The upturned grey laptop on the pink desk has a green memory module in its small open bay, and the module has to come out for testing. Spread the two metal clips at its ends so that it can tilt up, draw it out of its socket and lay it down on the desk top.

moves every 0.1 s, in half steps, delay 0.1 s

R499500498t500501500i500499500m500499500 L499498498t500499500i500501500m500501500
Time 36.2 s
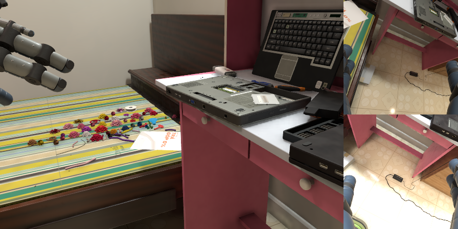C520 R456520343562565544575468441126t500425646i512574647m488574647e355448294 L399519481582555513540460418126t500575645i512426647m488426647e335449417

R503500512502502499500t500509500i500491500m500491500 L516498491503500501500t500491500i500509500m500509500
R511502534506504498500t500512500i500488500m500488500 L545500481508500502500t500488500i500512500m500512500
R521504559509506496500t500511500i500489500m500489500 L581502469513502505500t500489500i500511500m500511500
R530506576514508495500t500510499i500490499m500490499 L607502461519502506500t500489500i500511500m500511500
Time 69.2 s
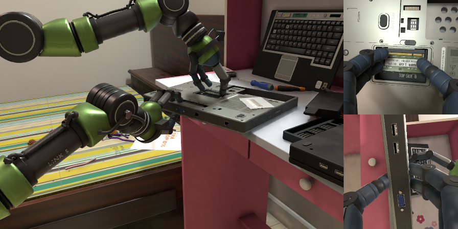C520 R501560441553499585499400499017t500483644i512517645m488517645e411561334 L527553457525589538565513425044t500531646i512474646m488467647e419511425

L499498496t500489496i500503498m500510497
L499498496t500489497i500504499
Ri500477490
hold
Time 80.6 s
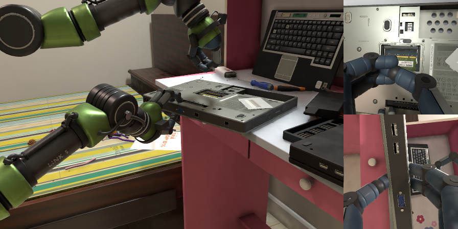C520 R501560441553499585499400499017t500483643i512517645m488517645e411561333 L526542454523589540564517425000t500476629i512487621m488487621e420507423

Lt500519512i500500489m500499491
Lt500510507i500500492m500500489
Lt500509505m500501490
Lt500509507i500501494m500502491
Lt500509508i500502495
Lt500509508
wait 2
Lt500508508i500502495m500503493
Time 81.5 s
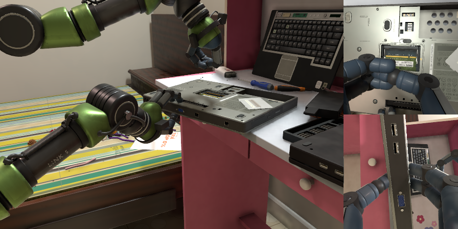C520 R501560441553499585499400499017t500483643i512517645m488517645e411561333 L526542454523589540564517425000t500474623i512486617m488486616e420507423

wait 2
L501488502t500529519
L502480503
L502478503t500530519
Lt500531520
Lt500532520m500500492
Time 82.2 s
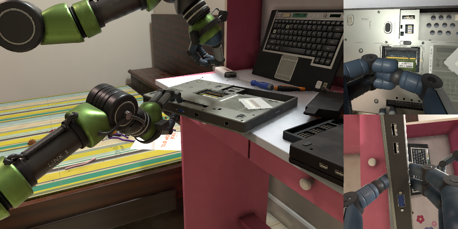C520 R501560441553499585499400499017t500483643i512517645m488517645e411561333 L527539455523589540564517425000t500478623i512489617m488489617e421505423

Lt500532520
Lt500532520
Lt500533521
Lt500514514
Lt500531522
Lt500534521
Lt500533521
Lt500533521
Lt500534521
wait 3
Lt500534521
hold
hold
Li500497499m500497496
Lt500549526i500487515m500488513
Lt500568528i500462529m500463529
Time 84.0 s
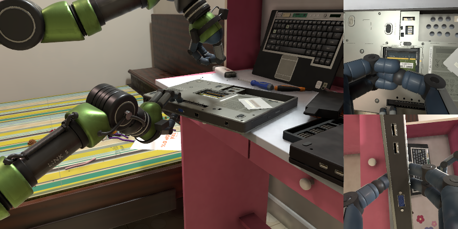C520 R501560441553499585499400499017t500483643i512517645m488517645e411561333 L527539455523589540564517425000t500481624i512491618m488491617e421504423

Lt500585523i500445528m500444529
Lt500589515i500438519m500433520
Lt500560498
Lt500524494i500480498m500478497
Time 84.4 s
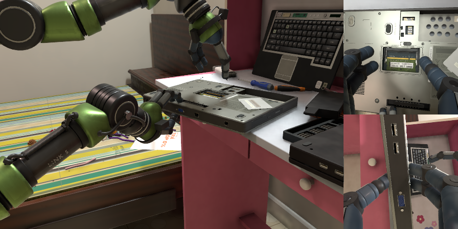C520 R501560441553499585499400499017t500483643i512517645m488517645e411561333 L527539455523589540564517425107t500562650i512438649m488438649e421504423

hold
Li500496499m500498499
Lt500501499i500506500m500504499
Lt500499499i500521505m500518504
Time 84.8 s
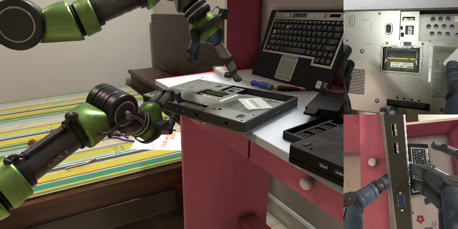C520 R501560441553499585499400499017t500483643i512517645m488517645e411561333 L527539455523589540564517425126t500576646i512427647m488427647e421504423

Li500532506m500532506
Li500532504m500532505
Li500532500m500532501
Li500532497m500532497
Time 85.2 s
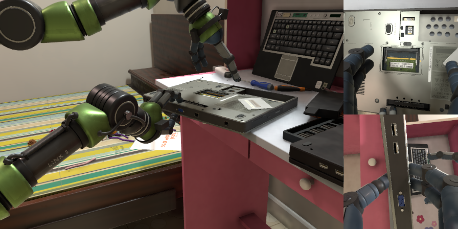C520 R501560441553499585499400499017t500483643i512517645m488517645e411561333 L527539455523589540564517425091t500575645i512467652m488466652e421504423

Li500531493m500531494
Li500530490m500530491
Li500528487m500528488
Li500526485m500527485
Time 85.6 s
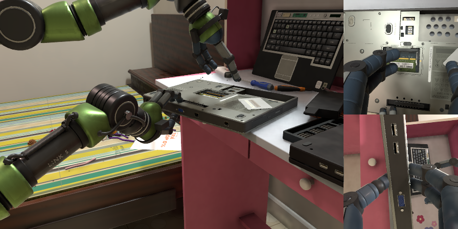C520 R501560441553499585499400499017t500483643i512517645m488517645e411561333 L527539455523589540564517425059t500575645i512499642m488498644e421504423

Li500519485m500520485
Li500513487m500513487
Rt500525488m500477490 Li500507489m500508489
Li500505490m500505490
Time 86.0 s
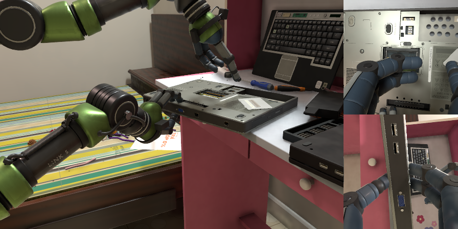C520 R501560441553499585499400499017t500483643i512517645m488517645e411561333 L527539455523589540564517425038t500575645i512519624m488519626e421504423

Lt500495501i500503490m500504490
Lt500482502i500502490m500503490
Lt500472504i500502490m500502490
Lt500472502i500501490m500501490
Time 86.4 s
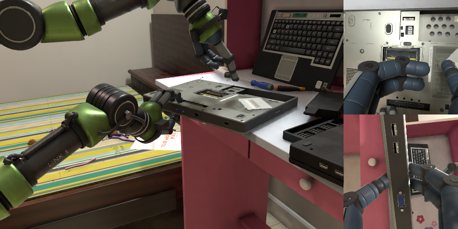C520 R501560441553499585499400499017t500483644i512517645m488517645e411561333 L527539455523589540564517425020t500559648i512522613m488522615e421504423

Lt500474498i500500490m500500490
Lt500483497i500500491m500500491
Lt500490497i500499491m500499491
Li500499493m500499492
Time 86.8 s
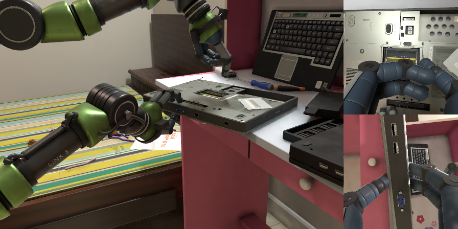C520 R501560441553499585499400499017t500483644i512517645m488517645e411561333 L527539455523589540564517425000t500534646i512522602m488523603e421504423

hold
hold
Lt500490500
Lt500483500
Lt500485500
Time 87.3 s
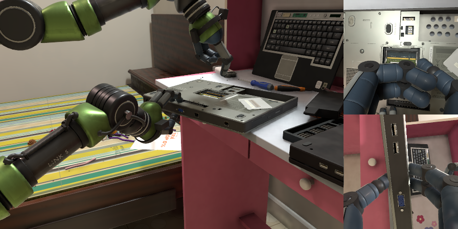C520 R501560441553499585499400499017t500483644i512517645m488517645e411561333 L527539455523589540564517425000t500524646i512522597m488522597e421504423

hold
hold
hold
hold
hold
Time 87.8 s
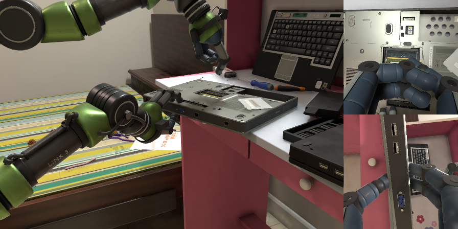C520 R501560441553499585499400499017t500483644i512517645m488517645e411561333 L527539455523589540564517425000t500516645i512522597m488522597e421504423

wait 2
L497498499502502499500
L499496503504506499500
L501496504510510500500
L503494508514514500500
L504492509519518499500
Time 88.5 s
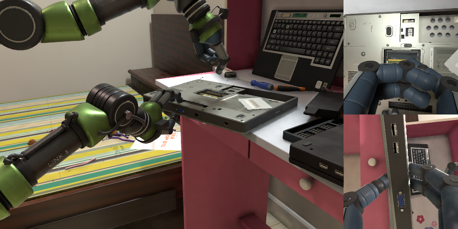C520 R501560441553499585499400499017t500483644i512517645m488517645e411561333 L528538456525586544559522423000t500516645i512522597m488522597e421504423

L506490513522524500500
L507488514524530500500
L510486515530534501500
L513484515534538501500
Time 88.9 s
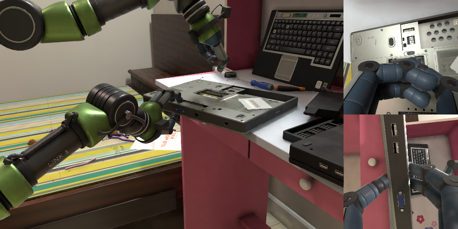C520 R501560441553499585499400499017t500483644i512517645m488517645e411561333 L529537458532581550548532418000t500516645i512522597m488522597e421505423

L515482511537544501500
L518480509538548503500
L521478505541552503500
L523476501544558504500
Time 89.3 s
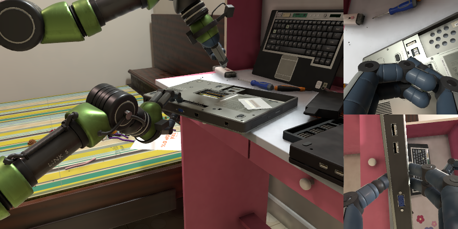C520 R501560441553499585499400499017t500483644i512517645m488517645e411561333 L533534461545569556525550417000t500516645i512522597m488522597e421504423

L522478497545562506500
L523480491548566506500
L523480484549570508500
L523482477550572509500
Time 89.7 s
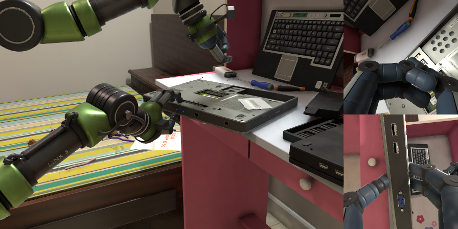C520 R501560441553499585499400499017t500483644i512517645m488517645e411561333 L538530459566555551490574434000t500516645i512522597m488522597e421505422

L521484471548576511500
L521488466550578512500
L520492462551580511500
L521494459552582508500
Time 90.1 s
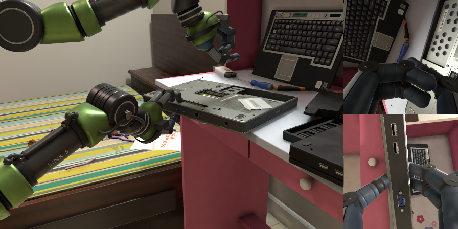C520 R501560441553499585499400499017t500483644i512517645m488517645e411561333 L543528454582547532462587469000t500516645i512522597m488522597e421505421

L519496458552584508500
L516500460553584507500
L512504460556584508500
L506510459558584507500
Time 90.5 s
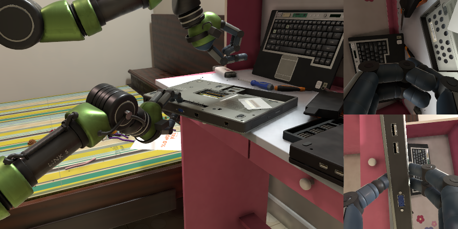C520 R501560441553499585499400499017t500483644i512517645m488517645e411561333 L546528447589545507454588511000t500516645i512522597m488522597e422504421

L500516461557584509500
L492520464558584511500
L484526470559584515500
L477530477560582517500
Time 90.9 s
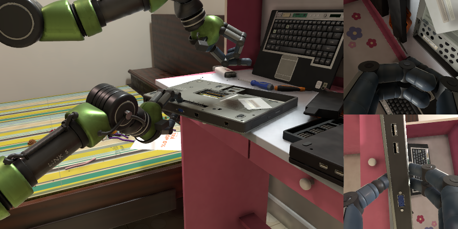C520 R501560441553499585499400499017t500483644i512517645m488517645e411561333 L546532441583553481467574559000t500516645i512522597m488522597e422503421

L470532484558578518500
L466536492558576521500
L461536500556574522500
L461534507556572522500
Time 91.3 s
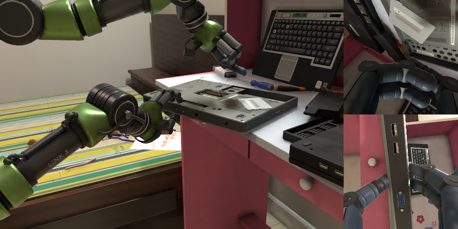C520 R501560441553499585499400499017t500483644i512517645m488517645e411561333 L541538439564570468494546589000t500516645i512522597m488522597e422501421

L459534514555568523500
L459532521553564524500
L460528527550560524500
L463524530547556523500
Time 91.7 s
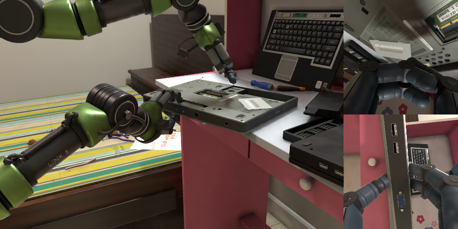C520 R501560441553499585499400499017t500483644i512517645m488517645e411561333 L533545443538588473529516594000t500516645i512522597m488522597e423500421

L465518534546552522500
L468514534544548521500
L469510533541544521500
L474506532536538521500
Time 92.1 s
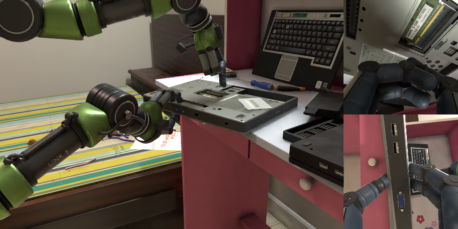C520 R501560441553499585499400499017t500483644i512517645m488517645e411561333 L528548449521597488554499584000t500516645i512522597m488522597e423500421

L477504530532534519500
L480502528528530517500
L481502525523524513500
L485498520520520511500
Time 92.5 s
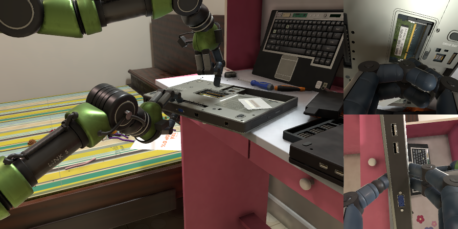C520 R501560441553499585499400499017t500483644i512517645m488517645e411561333 L526548454511599501567492573000t500516645i512522597m488522597e423498421

L486498515516516509500
L490498510512512507500
hold
L494498502
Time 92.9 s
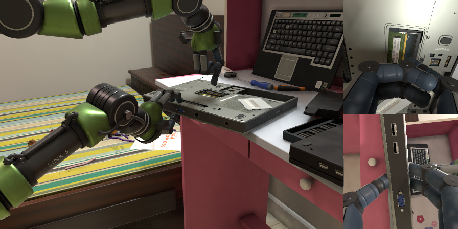C520 R501560441553499585499400499017t500483644i512517645m488517645e411561333 L524549456507599507572490568000t500516645i512522597m488522597e423498421

hold
hold
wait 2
L493498497
hold
